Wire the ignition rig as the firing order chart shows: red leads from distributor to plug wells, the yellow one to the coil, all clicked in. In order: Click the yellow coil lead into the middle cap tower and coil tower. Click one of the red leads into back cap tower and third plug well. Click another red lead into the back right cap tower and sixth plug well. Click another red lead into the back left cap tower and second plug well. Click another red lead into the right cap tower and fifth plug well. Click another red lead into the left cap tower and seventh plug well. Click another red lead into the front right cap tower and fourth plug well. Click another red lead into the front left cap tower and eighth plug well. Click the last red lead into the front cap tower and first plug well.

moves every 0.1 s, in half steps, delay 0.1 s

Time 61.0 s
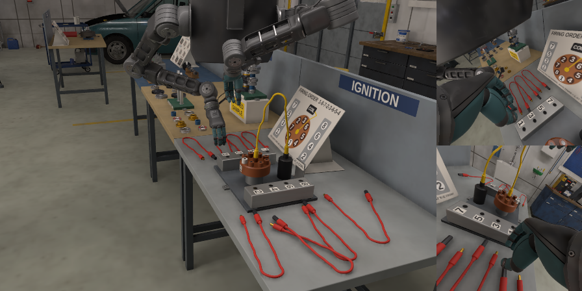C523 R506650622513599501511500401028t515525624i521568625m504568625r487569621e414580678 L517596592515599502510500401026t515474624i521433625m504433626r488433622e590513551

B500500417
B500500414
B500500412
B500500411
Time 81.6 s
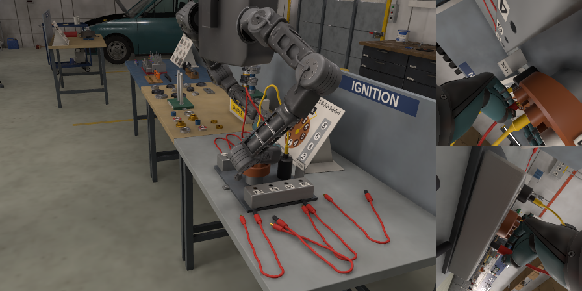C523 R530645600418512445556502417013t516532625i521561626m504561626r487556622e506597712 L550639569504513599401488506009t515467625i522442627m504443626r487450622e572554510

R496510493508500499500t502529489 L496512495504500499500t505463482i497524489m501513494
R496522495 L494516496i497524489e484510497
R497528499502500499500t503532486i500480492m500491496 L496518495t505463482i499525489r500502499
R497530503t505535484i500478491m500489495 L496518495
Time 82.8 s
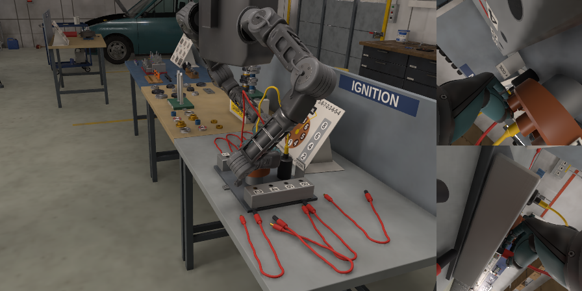C523 R530650599417513445555503417011t503531624i528555625m504558625r486556622e507598709 L550642567505510599401489506007t509467625i522445626m503444627r487451622e569557510

Lt507478493i498513495m501509496
Lt507484496i498510497m500507497
Lt506488498i498508498m500506498
L496508506
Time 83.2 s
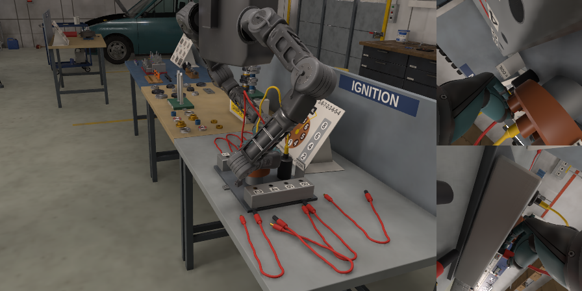C523 R530650599417513445556504417011t503531624i528555625m504558625r486556622e507598709 L550642567505511599401490506008t509468625i521445627m504444627r487451622e569557510

L496508508t506486497r500502500
L494512508i500509497m500507498
L494516508i500509497
L494516508
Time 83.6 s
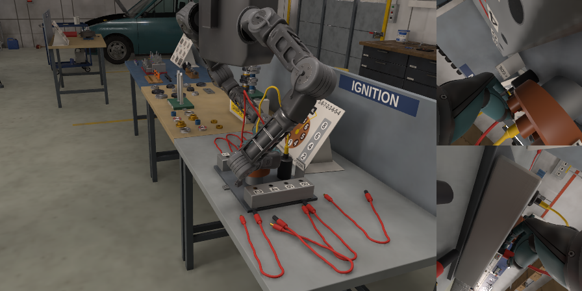C523 R530650599417513445555504417011t503531624i528555625m504558625r486556622e507598709 L550643567505510599401490506007t509468625i520446627m504445627r487452622e569557510

hold
hold
R492524507
R489524506
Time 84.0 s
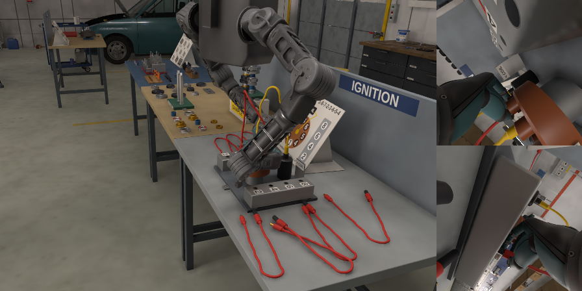C523 R530650599417513445555504417011t503531624i528555625m504558625r486556622e507598709 L551643567505510599401490506007t508468625i520446627m504446627r487453622e569558510

R489526506
R489530506
hold
hold
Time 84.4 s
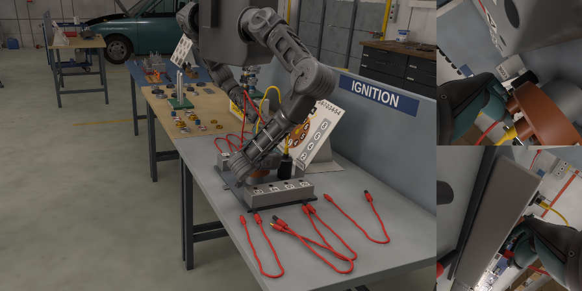C523 R530650599417513445555503417011t502530624i528554625m504558625r486556622e507598709 L551643567505510599401490506007t508468625i521445627m504446627r487453622e569558510

hold
R485522507 L493510517
R482516508 L490508522
R479516513 L486508521
R480518515 L483510520
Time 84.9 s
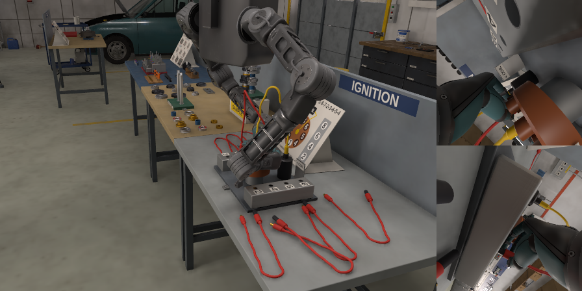C523 R530650599418514445556504417011t503531624i528555625m504559625r486556622e507598710 L551643567505511599401490506008t508468625i521445627m504446627r487453622e569558510

R483520518e488504502 L482510516
R487520519 L483510512
R492520520 L486512509
R495520516 L490512508
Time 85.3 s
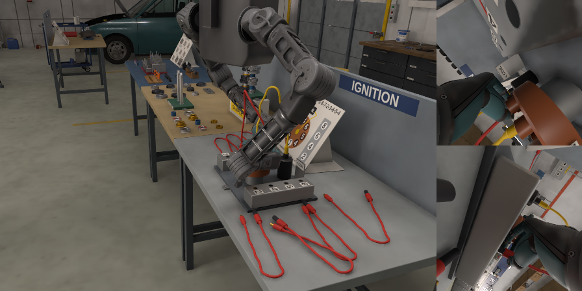C523 R530651600418515445556504417012t505532624i530558626m504560625r486556622e506598710 L550643567505511599401490506007t509466625i521443627m503445628r487452622e568558510

R498514507 L496512506
R499514503 L500512506
R498514501 L501512510
R495514497 L502512514
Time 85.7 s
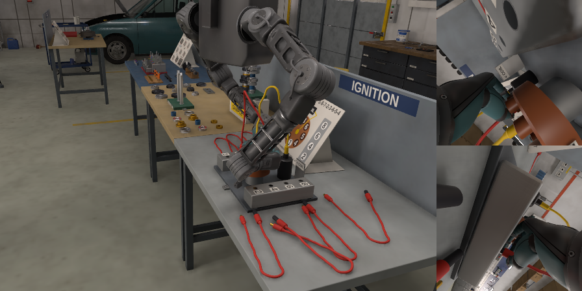C523 R530651600418514445556504417011t505532624i529556626m504559625r486556622e506598709 L550643567505510599401489506007t510467625i521444627m504445628r487453622e569558510

R491514497 L501512516
R485514501 L498514520
R484514503 L494514519
R483514506 L492514520
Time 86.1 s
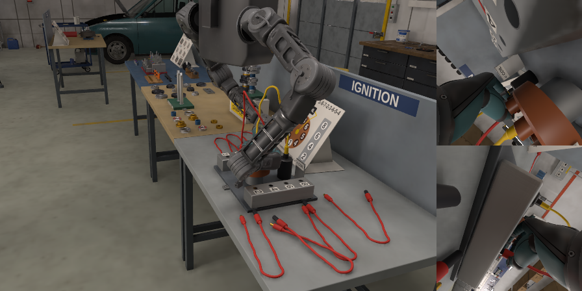C523 R530651599418515445556504417011t504531624i529555625m504558625r486555622e506598709 L550643567505511599401489506007t509468625i521445627m504446627r487453622e569558510

R485516507 L491514518
R488516508 L492514515
hold
L492514515
hold
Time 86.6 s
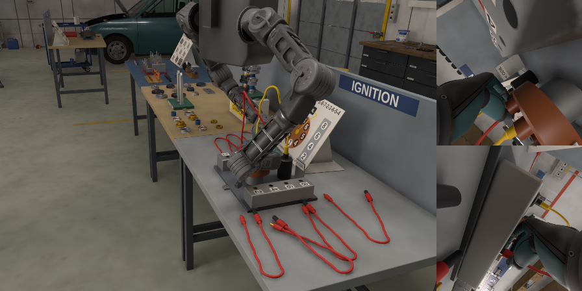C523 R530651599418515445556504417011t504531624i529556625m504558625r486555622e506598710 L550643567505510599401490506007t509467625i521444627m504446628r487453622e568558510

hold
L494508515
L494504515
L496498514
L496494512
L496494512
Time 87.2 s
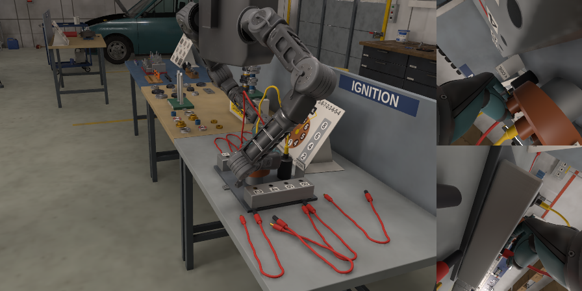C523 R530651599418515445556504417011t504531624i529556625m504559625r486555622e506598709 L550643567505512599401489506007t511467625i521445627m504446627r487453622e570557510

hold
L497500511t501486496m500506496
hold
hold
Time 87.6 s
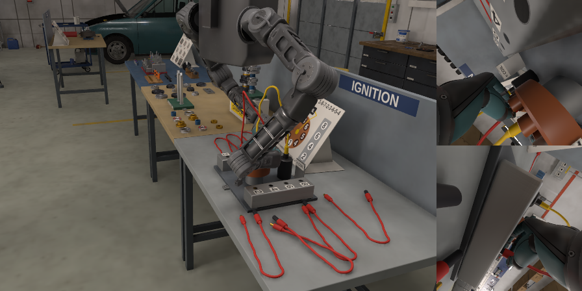C523 R530651599418515445556504417011t504531624i529556625m504559625r486555622e506598709 L550642567504512599401489506005t513467626i521446627m503446626r487453622e570556510

L497502505t500493498i500504498m501503499
L499500503t500501500i500501500m500500501
L498500501t500502500i500498500m500497501r500498500
L497500499t500504500i500496500m500495500r500495500
L498498488t500508499i500488499m500492498r499484500
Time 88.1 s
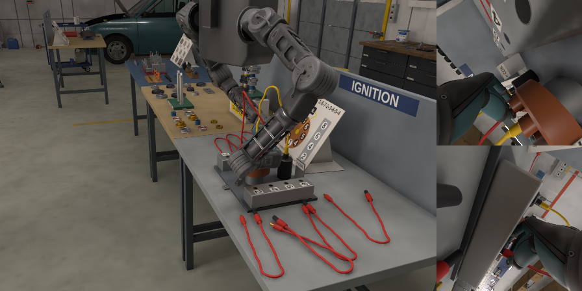C523 R530651599418515445556504417012t504531624i529556625m504559625r486555622e506598709 L550642567504511599401489506008t513469626i521446627m503445627r487452622e570556510

R489516506 L496492474t501511499i500481498m501488499r500485500
L496480461t501505499i500485499m500489499r500483500
L495468459t501500500i500494499m500493500r501491500
L496468468t501497500i500501500m500498500
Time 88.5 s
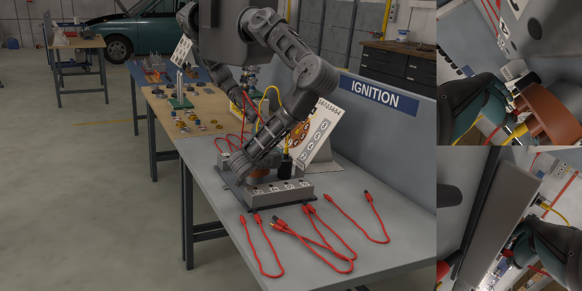C523 R530651599418515445556504417012t504531624i529556626m504559625r486555622e506598709 L550639561505511599401489506031t514477625i521429626m504433626r487434622e572553510

L497476478
L497488490i500502500
hold
hold
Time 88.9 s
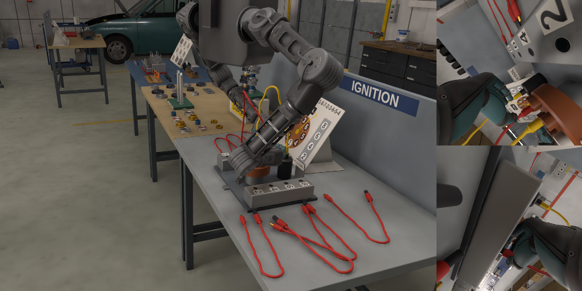C523 R530651599418515445556504417012t504531624i529556626m504559625r486555622e506598709 L550634557505512599401489506028t515475625i521432626m504432626r488432622e573550510

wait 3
L497502503
L495502504
hold
hold
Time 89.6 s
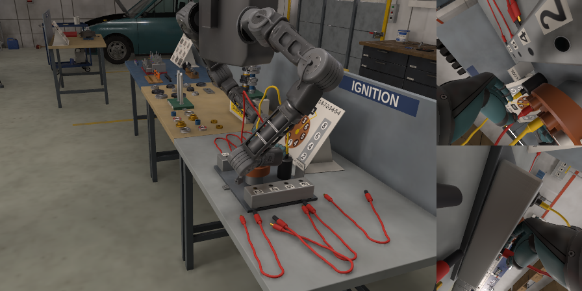C523 R530651599418515445556504417012t504531624i529556626m504559625r486555622e506598709 L550635557505511599401489506028t515475625i521432626m504432626r488432622e573551510

hold
R495508504t507522494i493489496m500494498r501497499
R498500501t500501500i500499500m500499500r500499500
R495490497496502501500t500498500i501502500m500502500r500502500
R492480494489502499500t500496499i502503499m500504499r500504500
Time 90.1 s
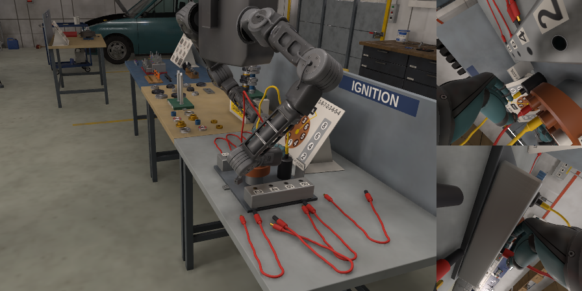C523 R530651600418515445556504417015t504530624i530559626m504560626r486556622e507598709 L549635558505511599401489506028t515475625i521432626m504432626r488432622e573551510

R492480494489502499500t503492499i500510499m500509499r500514500 L499500498
Rt507494500i495508499r501509499
Rt508498501i494506500m500503501r501507499
Rt507502501i493501500m500499500
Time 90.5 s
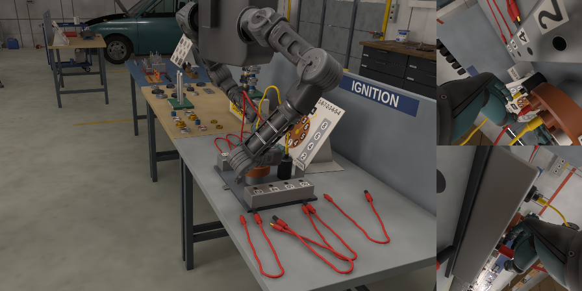C523 R529648599417513445555500417030t510523624i526568625m504569625r487567621e506598709 L549635557505511599401489506028t515475625i521432626m504432626r488432622e573551510

Rt504503500i496499500m500498500
Rt502503500i497498500r501500500
Ri499499500
Rt501505500i499495500m500495500r501496500
R498502501t501505500
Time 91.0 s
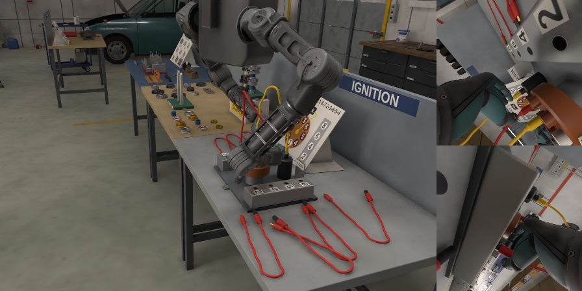C523 R529648599417512445555500417024t514528624i521566625m504566625r488567621e506598709 L549635557505511599401489506028t515475625i521432626m504432626r488432622e573551510

Rt501505500i500495500m500495500r500496500
Rt500504500i500495500m500495500r500496500
Rt500504500i500495500m500495500r500496500
Rt500501500i500499500m500499500r500493500
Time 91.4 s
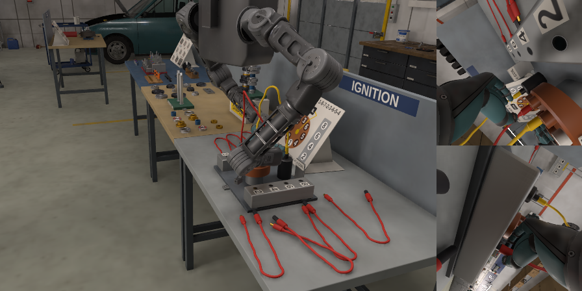C523 R529648599417513445555500417015t515531625i521561626m504560626r488561621e506598709 L549635557505511599401489506028t515475625i521432626m504432626r488432622e573551510

Rt501511497i499495498m500498499
Rt502521492i499489495m500496497
Rt503529488i499483493m501491496r500497500
Rt504531486i499481493m501490496
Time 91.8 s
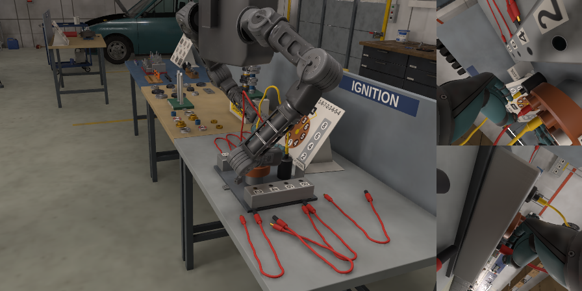C523 R528648599417512445555500416012t515534624i521560625m504560625r488557622e506598709 L549635557505511599401489506028t515475625i521432626m504432626r488432622e573551510

R502504499t505534484i499480492m501489496
R503506501498500501500i499479492
R503512501t505535483i500479491m500489495r500497500
R501518502
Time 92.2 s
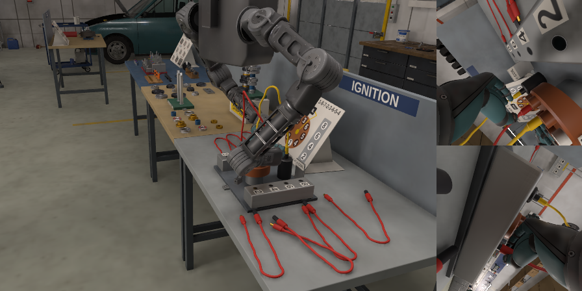C523 R529649599417511445555500416010t513534624i519559625m504559625r487557622e506599709 L549635557505511599401489506028t515475625i521432626m504432626r488432622e573551510

R501520502
R501524504
R499526504
R502524506504498499500
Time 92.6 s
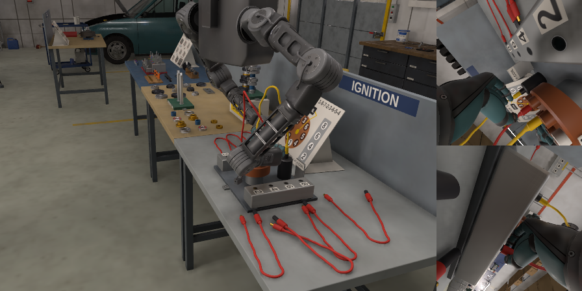C523 R528650599417511446555499416010t509535623i521559625m503559625r487555623e505599707 L549635557505511599401489506028t515475625i521432626m504432626r488432622e573551510

R502522506
R502522506
R502522506
hold
